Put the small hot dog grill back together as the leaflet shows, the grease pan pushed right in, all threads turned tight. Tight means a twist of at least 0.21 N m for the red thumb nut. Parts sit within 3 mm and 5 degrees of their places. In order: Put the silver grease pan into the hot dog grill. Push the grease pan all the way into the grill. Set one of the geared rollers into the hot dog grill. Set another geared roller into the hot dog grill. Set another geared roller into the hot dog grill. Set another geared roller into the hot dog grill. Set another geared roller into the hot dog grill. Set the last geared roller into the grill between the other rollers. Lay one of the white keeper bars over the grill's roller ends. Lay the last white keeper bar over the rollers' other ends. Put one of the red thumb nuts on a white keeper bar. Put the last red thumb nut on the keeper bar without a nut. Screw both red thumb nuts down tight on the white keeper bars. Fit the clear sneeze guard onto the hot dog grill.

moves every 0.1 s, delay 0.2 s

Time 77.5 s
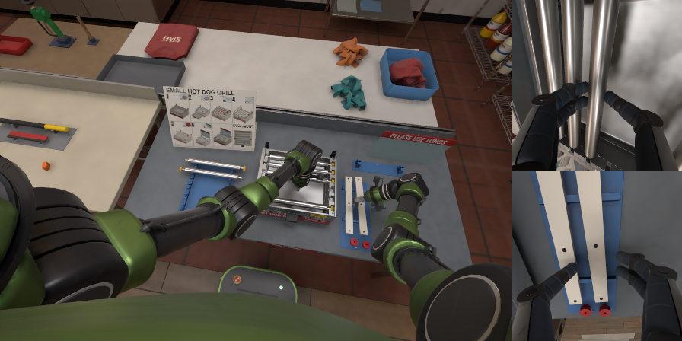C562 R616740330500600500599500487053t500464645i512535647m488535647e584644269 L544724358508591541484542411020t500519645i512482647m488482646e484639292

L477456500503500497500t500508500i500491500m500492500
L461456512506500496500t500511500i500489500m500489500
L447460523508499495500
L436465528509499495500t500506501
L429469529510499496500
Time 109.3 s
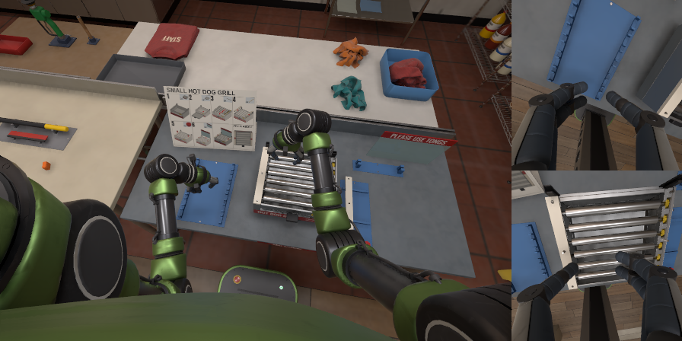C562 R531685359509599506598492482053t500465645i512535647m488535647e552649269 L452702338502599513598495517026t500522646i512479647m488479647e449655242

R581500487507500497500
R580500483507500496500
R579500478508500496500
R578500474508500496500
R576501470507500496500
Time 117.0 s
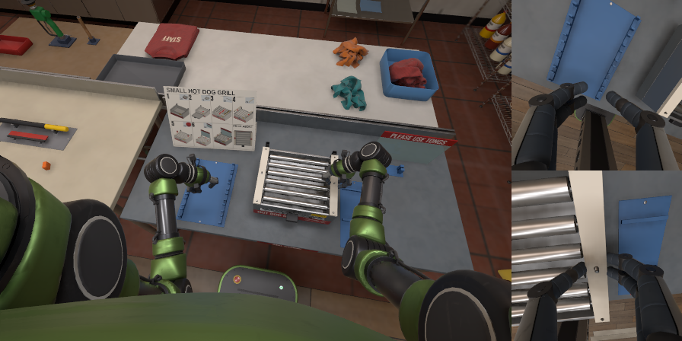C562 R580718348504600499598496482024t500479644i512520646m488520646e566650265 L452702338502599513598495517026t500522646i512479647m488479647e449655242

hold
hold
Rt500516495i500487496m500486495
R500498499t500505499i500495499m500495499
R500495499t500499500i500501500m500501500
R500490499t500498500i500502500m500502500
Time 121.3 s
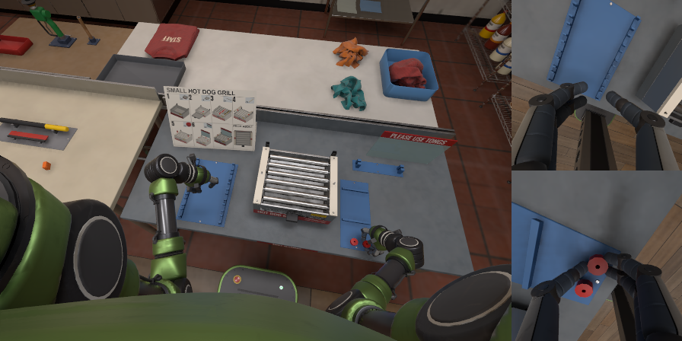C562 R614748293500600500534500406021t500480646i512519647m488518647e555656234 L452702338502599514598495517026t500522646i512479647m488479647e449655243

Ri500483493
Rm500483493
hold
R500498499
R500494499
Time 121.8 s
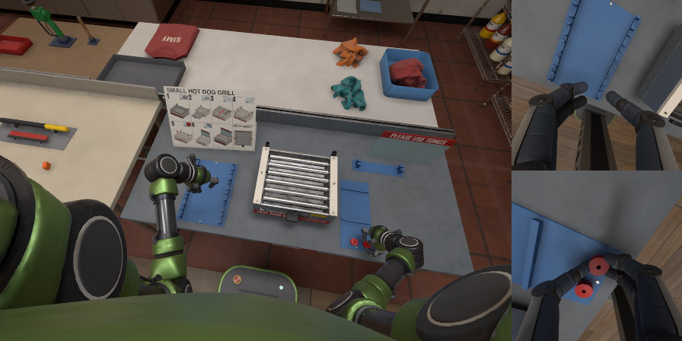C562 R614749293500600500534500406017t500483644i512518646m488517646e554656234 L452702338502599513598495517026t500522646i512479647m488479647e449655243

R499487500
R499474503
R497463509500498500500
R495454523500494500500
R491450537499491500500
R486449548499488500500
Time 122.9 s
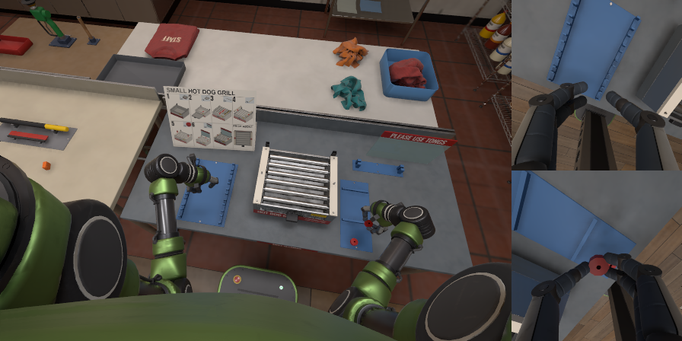C562 R610726309500600499546499411017t500483644i512518646m488517646e556656236 L452702338502599513598495517026t500522646i512479647m488479647e449655243

R451460548500487500500
R447466548500486500500
R443474549500486500500
R440481548500486500500
R437488546500486500500
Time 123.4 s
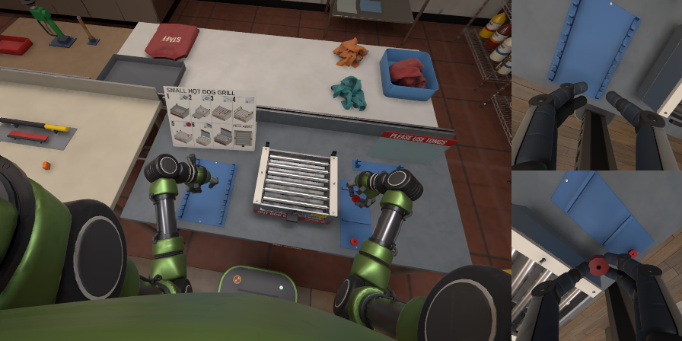C562 R593708330502600498563497422017t500483644i512518646m488517646e560655243 L452702338502599514598495517026t500522646i512479647m488479647e449655243

R434494542500486500500t500519492
R430497537500486500500
R427498531500486500500
R425498527500487500500
R424499524501487501500
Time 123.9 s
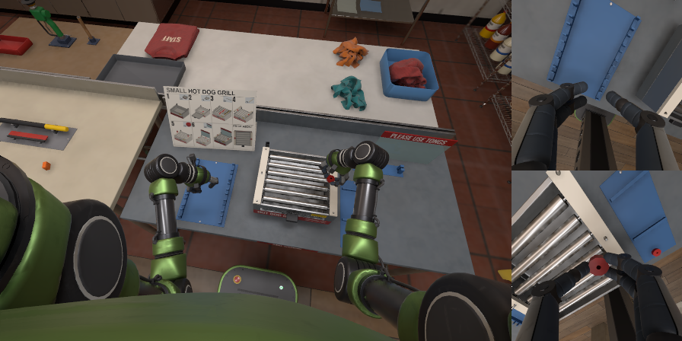C562 R569703348503600497576496435017t500483644i512518646m488517646e560654254 L452702338502599513598495517026t500522646i512479647m488479647e449655242

R423499521501487501500
R423500519501487501500
R422500515500487501500
R422500511500488501500
R424500506500489501500
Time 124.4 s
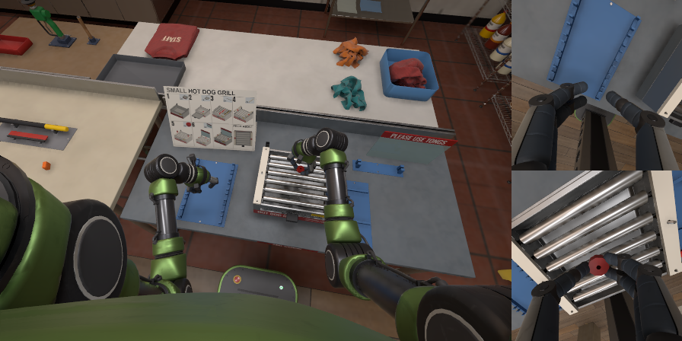C562 R541703358504600498586496449017t500483644i512518646m488517646e555651264 L452702338502599513598495517026t500522646i512479647m488479647e449655242

R429501501501490501500
R442503499501491501500
R457506497
R474506497500496500500
hold
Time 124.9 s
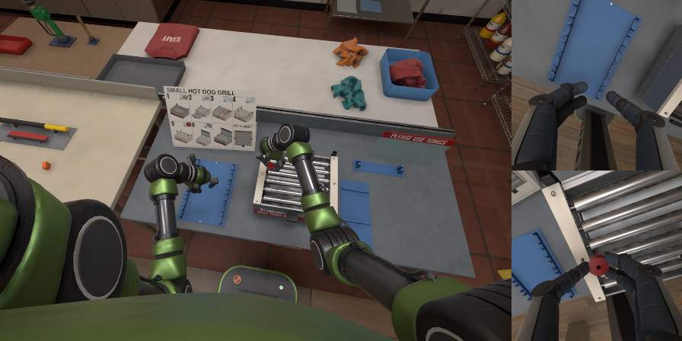C562 R513703361504600498593496463017t500483644i512518646m488517646e547648271 L452702337502599513598495517026t500522646i512479647m488479647e449655242

hold
hold
hold
hold
hold
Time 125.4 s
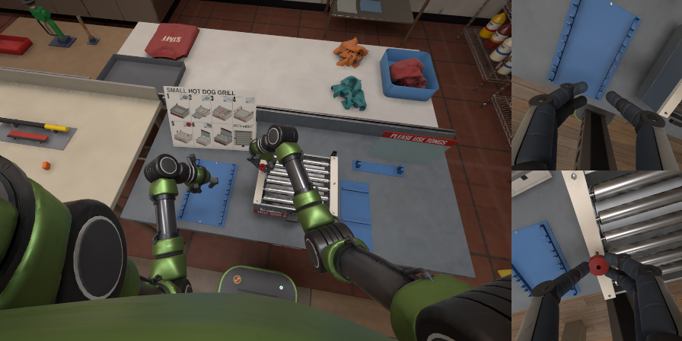C562 R506705361504600498594496466017t500483644i512518646m488517646e544647272 L452702338502599513598495517026t500522646i512479647m488479647e449655242

R501499499i500482492m500482493
hold
R502499499
hold
hold
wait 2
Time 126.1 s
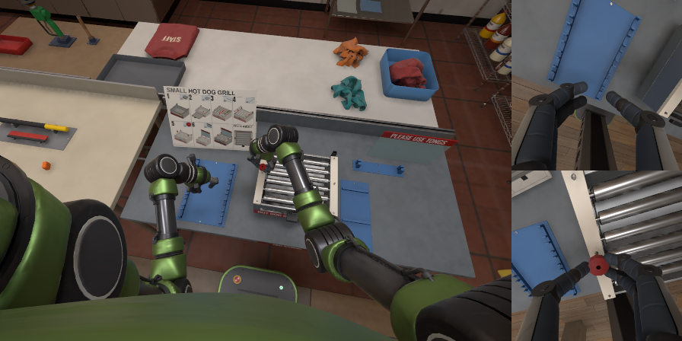C562 R506705361504600498594496466017t500483644i512518646m488517646e545647272 L452702338502599513598495517026t500522646i512479647m488479647e449655242

R500503498500500501500
R499507497
R499512497
R500513498500500501500
R500512499
R500511499
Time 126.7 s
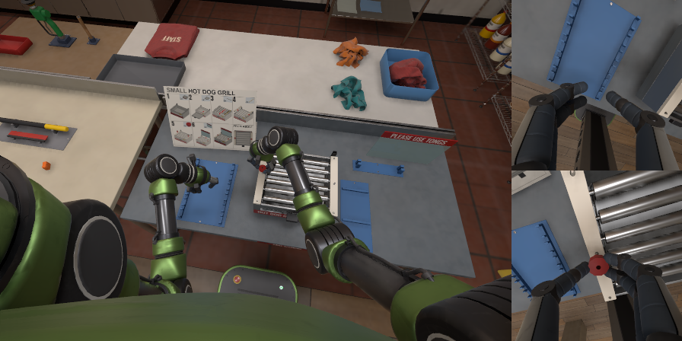C562 R506707360503600498594497466017t500483644i512518646m488517646e545647272 L452702338502599513598495517026t500522646i512479647m488479647e449655242

R500509499
R500508499
R500508499
R501507499
R501507498
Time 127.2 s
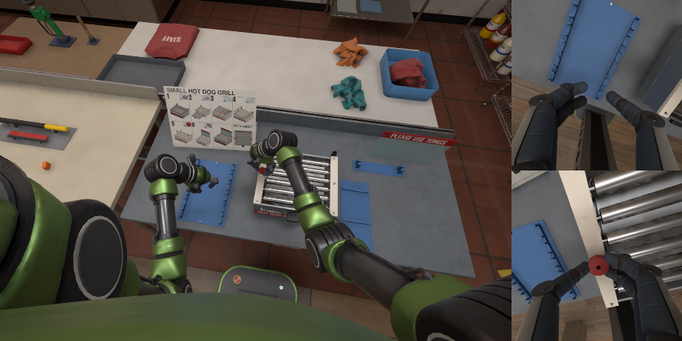C562 R506712360502600498594497466017t500483644i512518646m488517646e545647272 L452702338502599513598495517026t500522646i512479647m488479647e449655242

R501505499
R500503499
hold
hold
hold
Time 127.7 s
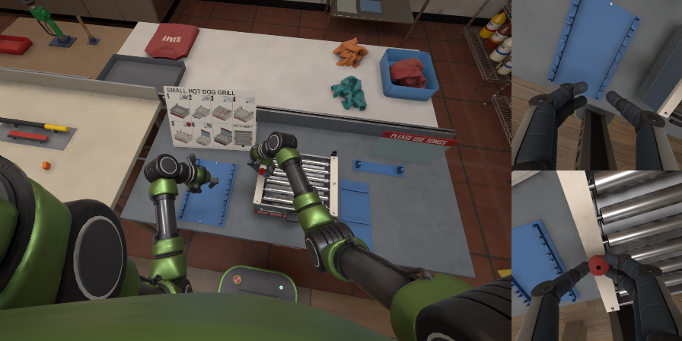C562 R506714360502600498594497466017t500483644i512518646m488517646e545647273 L452702338502599513598495517026t500522646i512479647m488479647e449655242

R500499499
hold
Rt500514495i500486495m500486495
Rt500505499i500495499m500495499
R500498499t500499500i500501500m500501500
R500496499t500498500i500502500m500502500
R500492499t500497499i500503499m500503499
R502482498t500496500i500503500m500503500
R506473495t500489501i500511500m500512500
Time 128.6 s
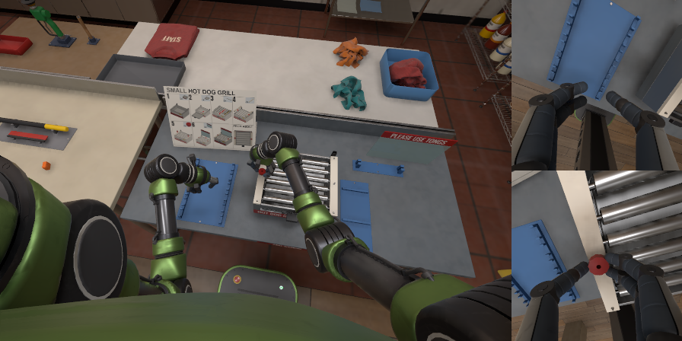C562 R506714360502600498594497466023t500480645i512521647m488520647e545647273 L452702338502599513598495517026t500522646i512479647m488479647e449655242

R520474484500499499500t500490501i500510500
R536480471500499497500t500492500i500506500m500508500
R549489458499499496500i500502500m500502500
R555494450499499496500
R557496445499498496500
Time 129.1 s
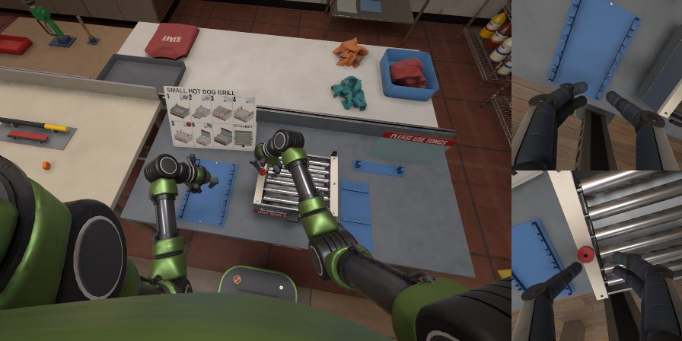C562 R512706356504600499594496466045t500469645i512531646m488531647e547649268 L452702337503599513598495517026t500522646i512479647m488479647e449655242

R556495443499498496500
R557494443500498495500
R558494445500498495500
R562496449500498495500
R564497453500497495500
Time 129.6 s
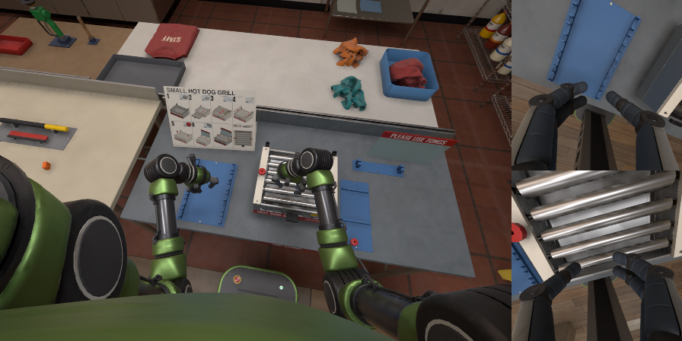C562 R533704336509600498595491468046t500468645i512531646m488531647e554655248 L452702338502599513598495517026t500522646i512479647m488479647e449655243

R568498458501497496500
R569500461501497496500
R569501459502497497500
R566504456502497497500
R564512455502496499500
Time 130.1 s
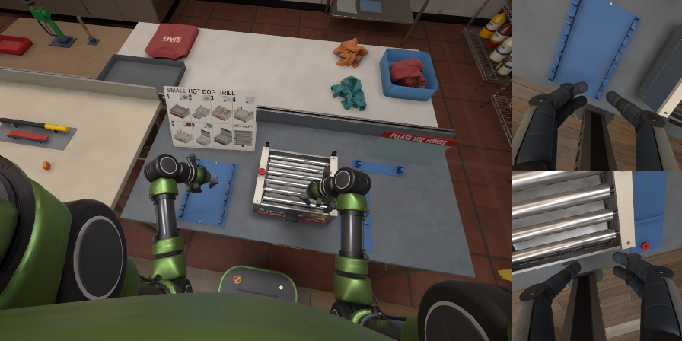C562 R558703319513599500595487472046t500468645i512531646m488531647e555656230 L452702338502599513598495517026t500522646i512479647m488479647e449655243

R561521457501496500500
R559535464500495502500
R555546473498495503500
R551557481497496505500
R546563487497496506500
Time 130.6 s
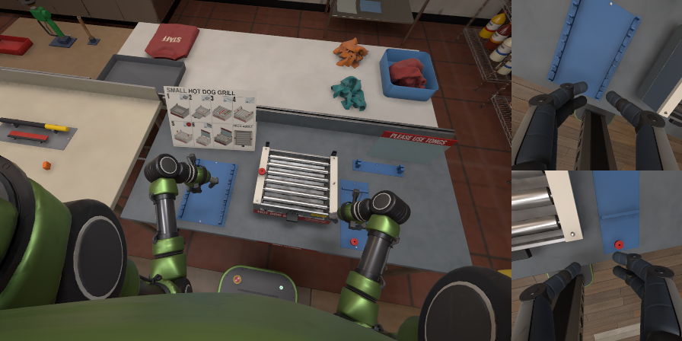C562 R582710303513599503596488476046t500468645i512531646m488531647e549655223 L452702338502599514598495517026t500522646i512479647m488479647e449655243

R540564487498497507500
R534560486498497507500
R526549486499498507500
R518536488500498505500
R510522491500499503500
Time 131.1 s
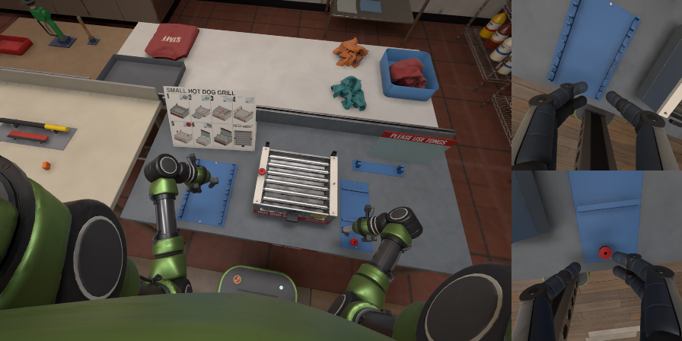C562 R598733297504600500598496481046t500468645i512531646m488531647e554656233 L452702338502599513598495517026t500522646i512479647m488479647e449655243

R505511495
hold
hold
hold
hold
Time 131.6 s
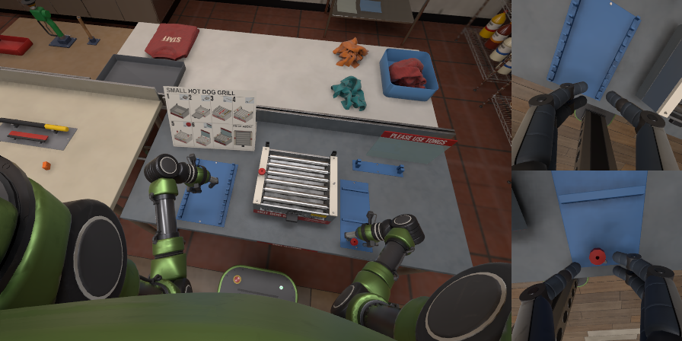C562 R601741295500600500598500483046t500468645i512531646m488531647e558656237 L452702338502599513598495517026t500522646i512479647m488479647e449655243

hold
hold
R499499500
hold
hold
R499500499
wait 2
R500504499t500504500i500495500m500495500
R500508500
R500514500t500504500m500495500
R500518500t500504500i500496500m500495500
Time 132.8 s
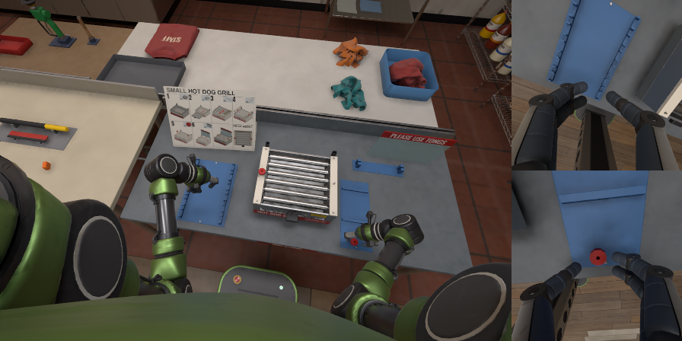C562 R601741295500600500598500483042t500470645i512529646m488529647e558656238 L452702338502599514598495517026t500522646i512479647m488479647e449655243

R500519500t500504500i500496500m500495500
R500516499t500504500i500496500m500495500
R499511499t500504500i500496500m500495500
Rt500504500i500496500m500495500
Rt500504501i500496501m500495500
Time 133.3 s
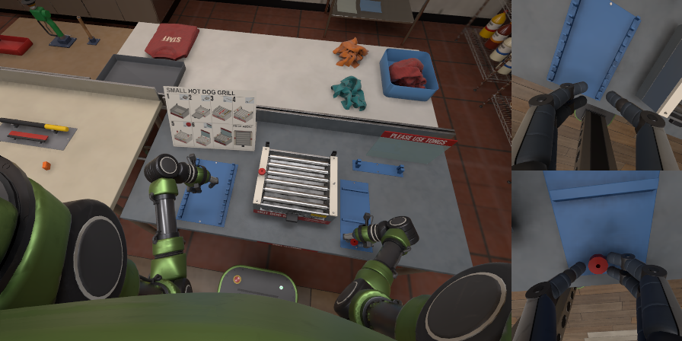C562 R601748295500600500598500483029t500476645i512523646m488521647e560656239 L452702338502599513598495517026t500522646i512479647m488479647e449655243

Rt500504501i500496501m500495500
Rt500499500i500495500m500499500
Rt500505498i500496498m500496498
R500500499t500514494i500491496m500490496
Rt500521491i500486494m500485494
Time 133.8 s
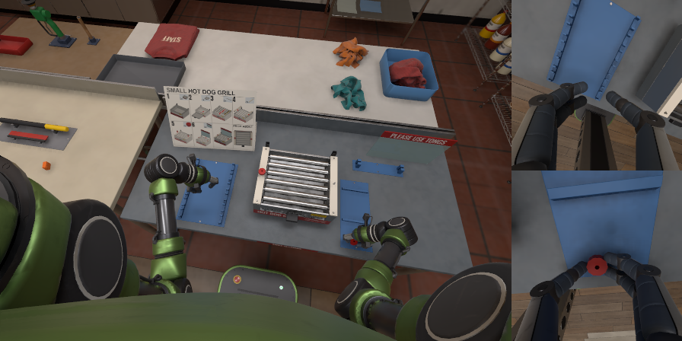C562 R601749295500600500598500483023t500478646i512518647m488517647e561656240 L452702338502599514598495517026t500522646i512479647m488479647e449655243

hold
Rt500518493
R500498499t500517494 L501500501t500504500i500496500m500496500
R500494499 L509504509498497501500t500505500i500495500m500495500
R500487500 L520508519496494501500m500496500
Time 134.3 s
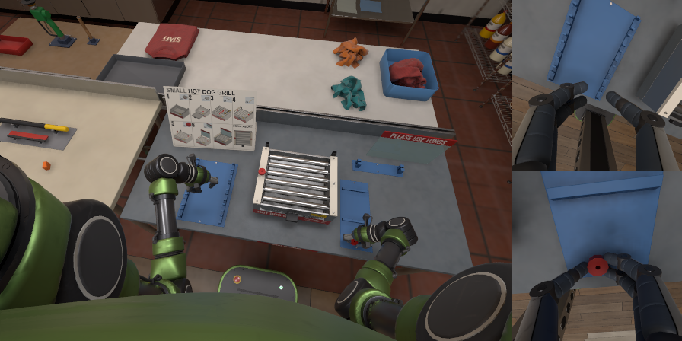C562 R601749295500600500598500483019t500481644i512518646m488516646e561656240 L452702338502599513598495517027t500522646i512479647m488479647e449655243

R500476502 L536512530493490502500
R500465506501500499500 L551513538493488502500
R501454515503500497500 L563512540493487502500
R502446525505500495500 L572510538494487501500
R500440534507500494500t500519492i500483493m500484493 L577507533496487500500
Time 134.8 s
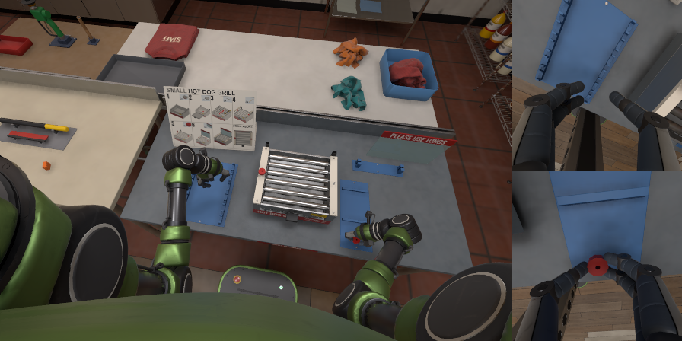C562 R601741297501600500598499483019t500481644i512518646m488516646e559656239 L462705347499600507596499527036t500527646i512474647m488474647e447656251

R495438538508500495500t500520491i500482493m500483493 L580505527497488499500
R490440543507500496500 L578502521498489498500
R487444547505500497500t500520492 L574500515499491497500
R482455555500500499500 L560499510500493497500
R477467561495500502500 L545499506500495498500
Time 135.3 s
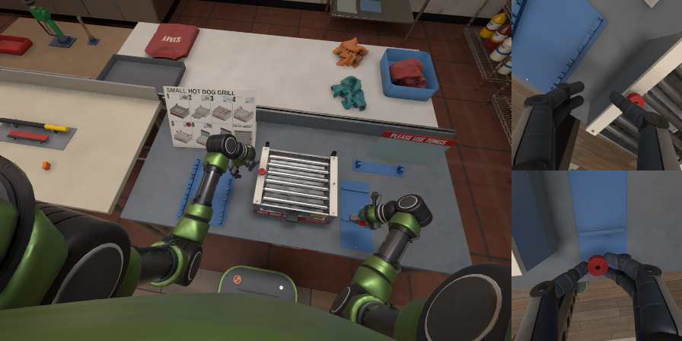C562 R601719310508599508598494482018t500482644i512518646m488516646e557656237 L491708358498600500591502542036t500527646i512474647m488474647e450655267

R470477565492500504500 L527499503
R464482565491500504500
R460484560494500504500 L505499500
R459484552
R464488540499500502500
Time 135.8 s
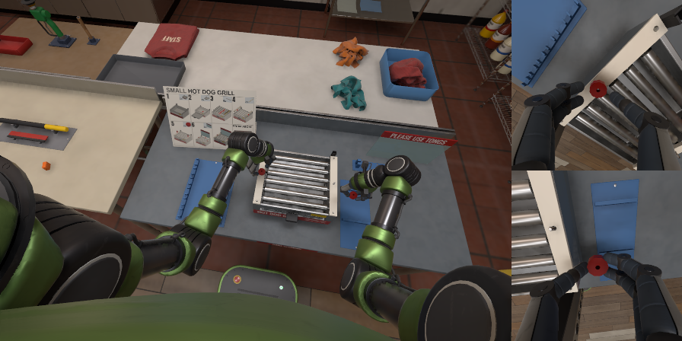C562 R591708333506600501598495483018t500482644i512518646m488516646e564654251 L505708360499600500588501547036t500527646i512474647m488474647e455653273

R472493529
R482498516
hold
R496500503
hold
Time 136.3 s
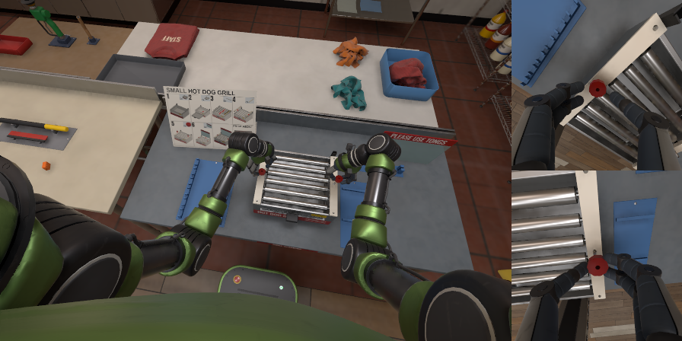C562 R580705347504600499598496483018t500482644i512518646m488516646e566651263 L506708360500600500588500547036t500527646i512474647m488474647e455653273

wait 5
L500500499
hold
hold
hold
R500503498 L500501499
R500507498501500500500 L500502499
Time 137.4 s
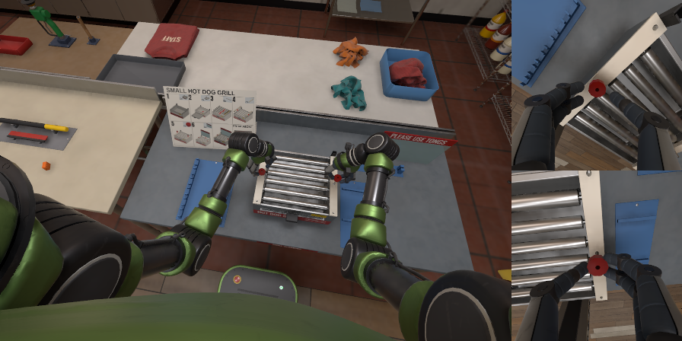C562 R579705347503600499598497483018t500482644i512518646m488516646e565651263 L506708360500600500588500547036t500527646i512474647m488474647e455653273

R500511498 L500504499
R500512498 L500506499
R500512498 L499507499
R500511499 L499508499
R500510499 L499509499
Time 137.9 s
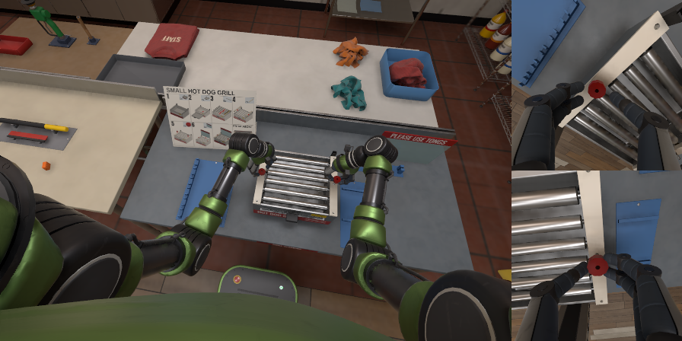C562 R580708347503600500598497483018t500482644i512518646m488516646e565651263 L506710360500600500588500547036t500527646i512474647m488474647e455653273

R499508499 L499510499
R499507499 L499510499
R499507499 L499510499
R499507499 L500508499
R500505499 L500506499
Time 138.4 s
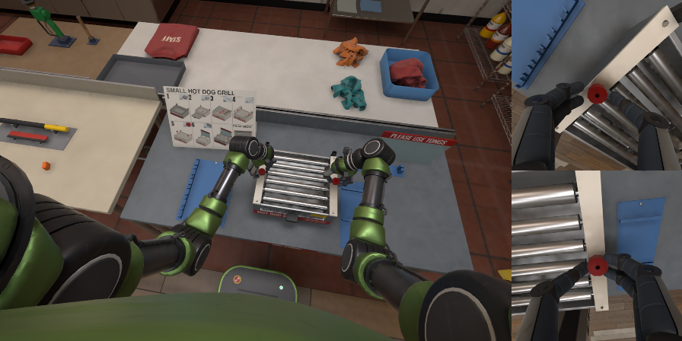C562 R580712347503600500598497483018t500482644i512518646m488516646e565651263 L506713360500600500588501547036t500527646i512474647m488474647e455653273

R500503499
hold
hold
L499500499
hold
Rt500519492i500481492
